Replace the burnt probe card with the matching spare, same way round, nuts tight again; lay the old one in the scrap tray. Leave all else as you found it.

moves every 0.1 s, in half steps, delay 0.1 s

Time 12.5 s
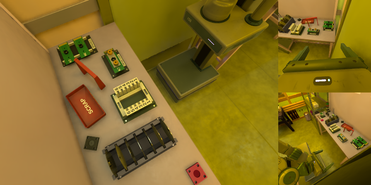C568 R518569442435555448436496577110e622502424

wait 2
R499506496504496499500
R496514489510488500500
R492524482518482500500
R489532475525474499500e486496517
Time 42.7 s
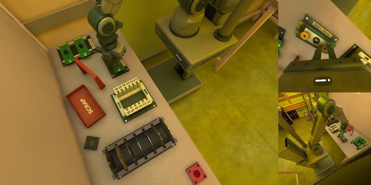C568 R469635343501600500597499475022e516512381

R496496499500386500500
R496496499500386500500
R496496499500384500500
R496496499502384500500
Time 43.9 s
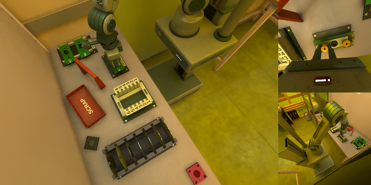C568 R469635343501600499464501593022e506515395

R498498500500548500511
R498500500500594500500
R500502500500614500500
R500504500500616500500
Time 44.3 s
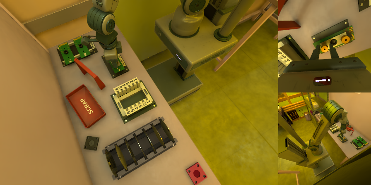C568 R468634343501600499495501600033e508514393

R500502500500616500500
R500502500500614500500
R502500500500614502500
R502498502500614502500
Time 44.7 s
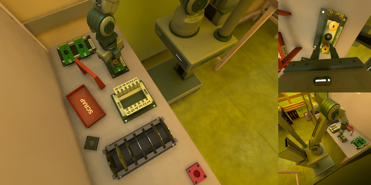C568 R468635342501600500571499571033e511513387

R500498500500614500500
R500500500498614500500
R500500500498616500500
R502500500500616500500
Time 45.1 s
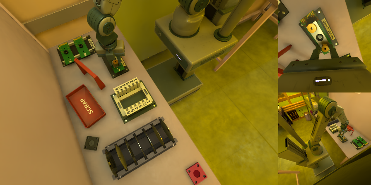C568 R468635343501600500600499495033e515512382

R500500500500614500500
R500500500500614500500
R500498500500614500500
R500498500500614500500
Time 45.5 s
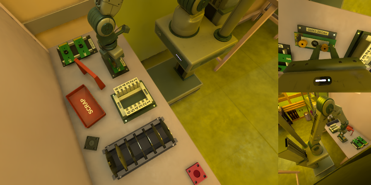C568 R468635343501600500563499423033e518512377

R500500500500614500500
R502500500500614502500
R502500500500614502500
R500500500500614500500
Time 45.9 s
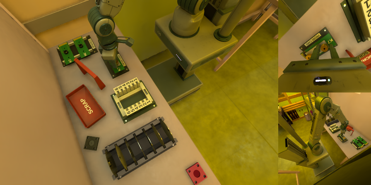C568 R468635343501600500486500401033e522512372

R500500500498614500500
R500500500500614500500
R502500500500614500500e520506466
R500500500500608500467
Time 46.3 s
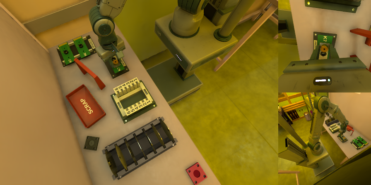C568 R469635343501600500417501444033e525513367

R500500500500572500500
R500500502500532500500
R500500502500506500500
R500500502500488500500
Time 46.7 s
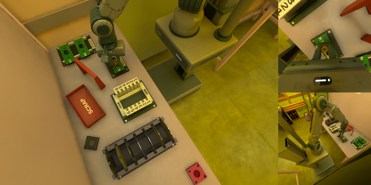C568 R469635342501600500400501494022e528514363

R500500502500448500500
R500500502500408500500
R498500502500390500500
R498500502500386500500
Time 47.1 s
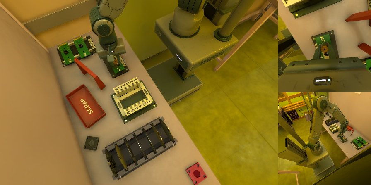C568 R469635343501600500408501461022e526513365

R498498502500384500500
R498498500500384500500
R496498499500384500500
R496498499500384500500
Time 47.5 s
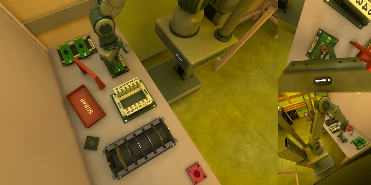C568 R469635343501600500466500406022e523512371

R496498499500384500500
R496498499502384500500
R496498499502384500500
R496498499502384500500
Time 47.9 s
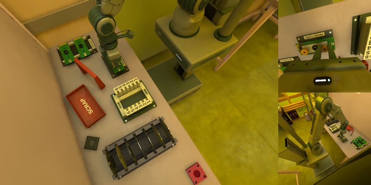C568 R469635343501600500547499412022e520512376

R496498499500384500500
R497498497500386500500
R497498497502386500500
R497498497502384500500
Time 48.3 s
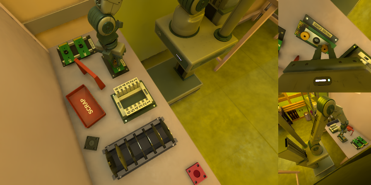C568 R469635343501600500597499475022e516512381

R497498497500384500500
R497498497500384500500
R497498497500384500500
R498498498500384500500
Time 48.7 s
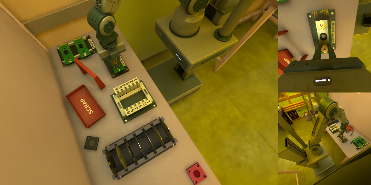C568 R469635343501600500584499555022e513512386

R498498498502384500500
R498498498502384500500
R498498500502386500500
R498498500502392498500
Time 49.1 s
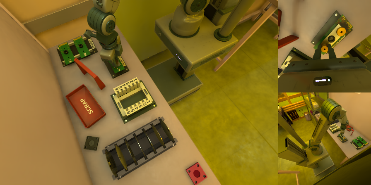C568 R469635343501600500515500599022e509513391

R498498500502430498500
hold
hold
hold
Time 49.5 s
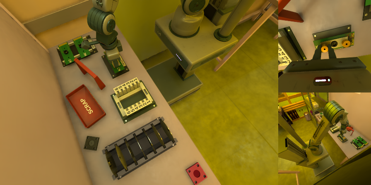C568 R469634343501600499464501593022e506515395

R498500500500546500511
R498502500500594500500
R500502500500616500500
R502502500500616502500
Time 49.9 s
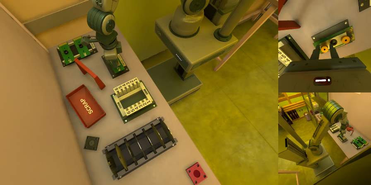C568 R468635343501600499495501600033e507514393

R502502500500614502500
R500502500500614500500
R498500500500614500500
R500498500500614500500
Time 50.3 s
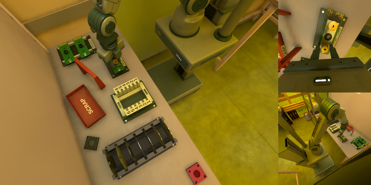C568 R469635343501600500571500571033e511513387

R502498500498614500500
R502500500498614502500
R500500500500614500500
R500500500500614500500
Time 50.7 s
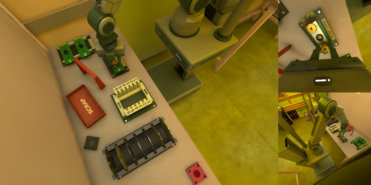C568 R468635343501600499600499495033e515512382

R500500500500614500500
R502498500500614500500
R500498500500614500500
R500500500500614500500
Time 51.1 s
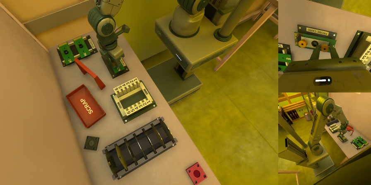C568 R469635343501600500564499423033e518512377

R500500500500614500500
R500500500500608502467
R500500500500572502500
R500500498498532500500
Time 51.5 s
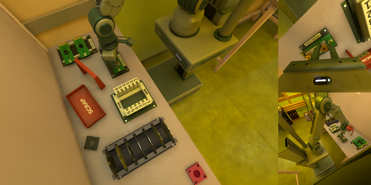C568 R468635343501600500488500401024e522512372

R500500498500506500500
R500500498500488500500
R500500498500448500500
R500500498500408500500
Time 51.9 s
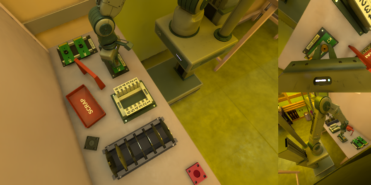C568 R468635343501600500477500403023e522512372

R500500500500386500500
R500500500500382498500
R500498500500384498500
R500498500500386500500
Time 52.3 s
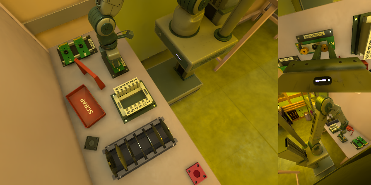C568 R469635343501600500548499412023e519512376

R500498500502386500500
R500498502502386500500
R498498502502386500500
R498498502502386500500
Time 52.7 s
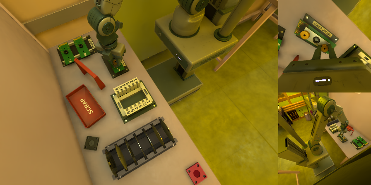C568 R469635342501600500597499476023e516512381

R498498502502386500500
R498498502500386500500
R496498501500386500500
R496498501502386500500
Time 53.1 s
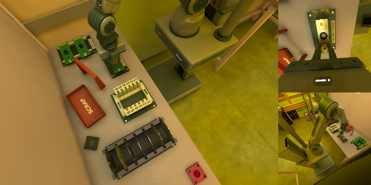C568 R469635342501600499583499555023e513512386

R496498501502386500500
R496498501502384500500
R494498501502384500500
R494498499502394500500
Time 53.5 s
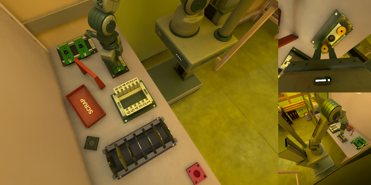C568 R469635343501600500515500599023e509514392

R494498499500432500500
hold
hold
hold
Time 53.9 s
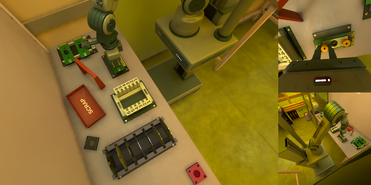C568 R469634343501600500464501593023e506515396

R496496499
hold
hold
R498500500
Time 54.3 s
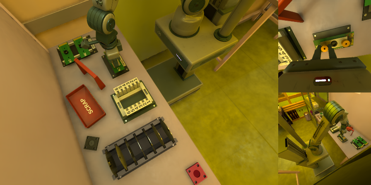C568 R468634343501600499465501594023e506515396

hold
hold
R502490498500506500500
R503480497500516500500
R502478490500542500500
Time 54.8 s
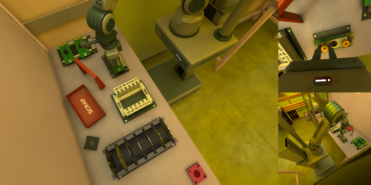C568 R468633343501600499466501594023e507514396

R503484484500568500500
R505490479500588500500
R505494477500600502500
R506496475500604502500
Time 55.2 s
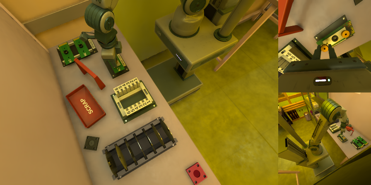C568 R469630339501600500510500600025e510513392

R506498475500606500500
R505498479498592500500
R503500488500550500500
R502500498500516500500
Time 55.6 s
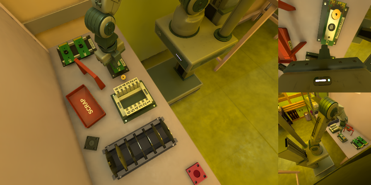C568 R470629334501600500574500568000e514512385

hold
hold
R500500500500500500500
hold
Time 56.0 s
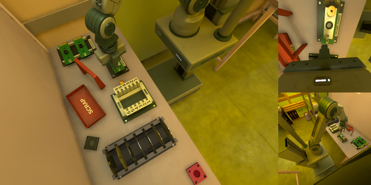C568 R471629334501600500578499562000e514512385

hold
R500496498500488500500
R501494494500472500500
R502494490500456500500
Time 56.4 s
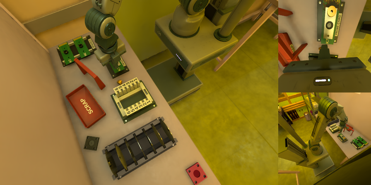C568 R471629334501600500577499564000e514512385

R501496488500446500540
R501498486500442500500
R501500486502442500500
R501500486502440500500
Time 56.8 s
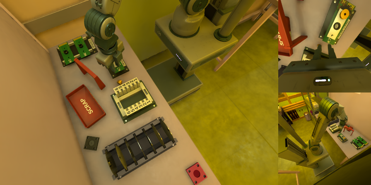C568 R471628332501600500549500587037e512513386

R501500486500440500500
R503500486500440500500
R503500486500440500500
R502500484502442500500
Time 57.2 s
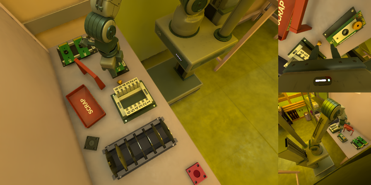C568 R471628329501600500507500600040e509514387

R501502486502442500500
R501504486500440500500
R501506486500440498500
R501510486500442498500
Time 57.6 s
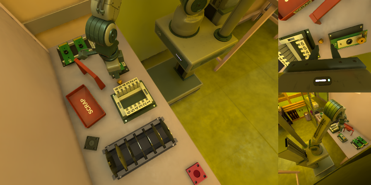C568 R472629326500600500464500593040e506516388

R501514486502442500500
R503522486500442500500
R503532488500446500500
R500538492500464500500
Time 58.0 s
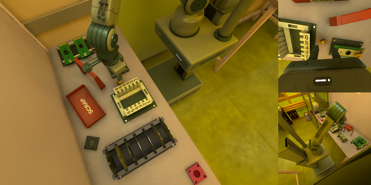C568 R472631323500600500429500570040e500520388

R501534494500482500500
R502520498
R500508500
hold
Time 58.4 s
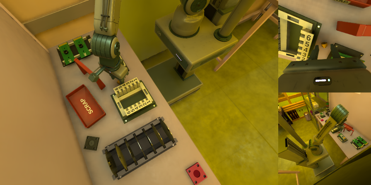C568 R473638321500600500417500556040e496524386

R500500500
R502502502
R503510503500498500500
R503518503
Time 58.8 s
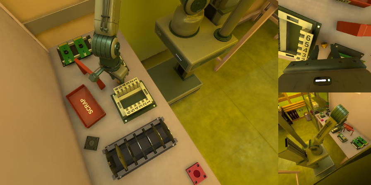C568 R473638321500600500418500557040e496524386

R504526501500498500500
R502530500500498500500
R502528500
R500524500
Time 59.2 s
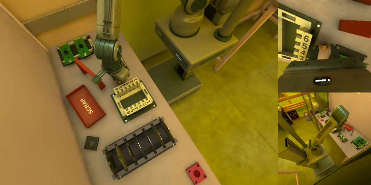C568 R473643322500600500417500555040e494526385

R500514500
R500508500
hold
hold
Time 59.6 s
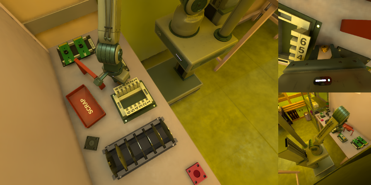C568 R473647322500600500417500555040e492528383

hold
R500500500500500500460
hold
hold
hold
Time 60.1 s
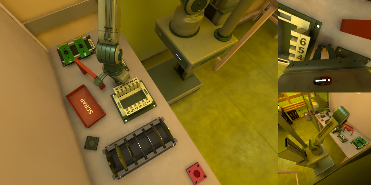C568 R473647322500600500417500555022e492528383

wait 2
R500484500
R500466500
R500454500
R500448502
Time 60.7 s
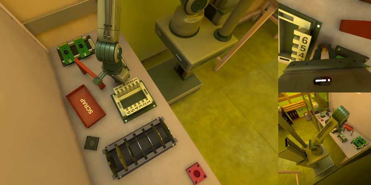C568 R473644322500600500417500555022e494526385

R498438510500504500500
R495432523500508500500
R486444552500518500500
R478462579500528500500
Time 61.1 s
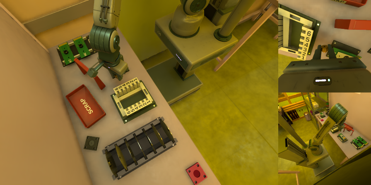C568 R473631324500600500418500557022e500520390

R472480596500536500500
R473492601500536500500
R473500603500536500500
R473500603500536500500
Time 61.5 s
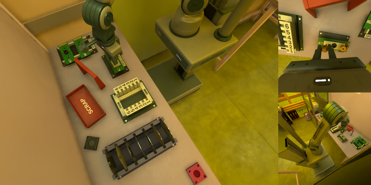C568 R467626342500600500433500575022e507514400

R473500603502538500500
R471500600502538500500
R471500600500536500500
R473502601500536500500
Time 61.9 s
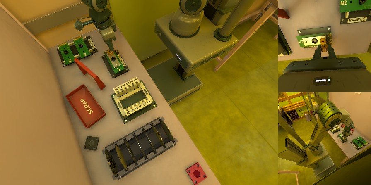C568 R461626363500600500456500590022e513511408

R475514595500534500500
R477532583500530500500
R483556560500522500500
R490572535502514500500
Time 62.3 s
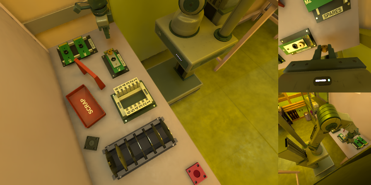C568 R456629383500600500479500598022e513511414

R495566513
R497546503
R500524500
hold
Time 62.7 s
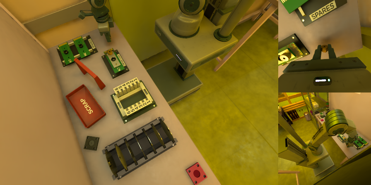C568 R454642388500600501486499599022e505516416

hold
hold
R500504500498500500500
R500512498
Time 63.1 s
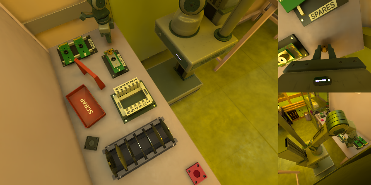C568 R454643387500600501485499599022e504517415

R500516500
R500514500
R500508500
R500506500500500500518
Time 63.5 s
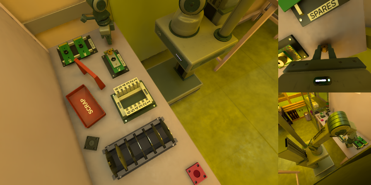C568 R454646387500600500485500599022e502518416

hold
hold
hold
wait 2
R500498500503498488500
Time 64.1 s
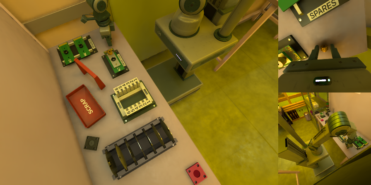C568 R454647387500600500485500599040e501519416

R502498500503498476500
R500496502505500468500
R500496502506500464500
R500494498506498464500
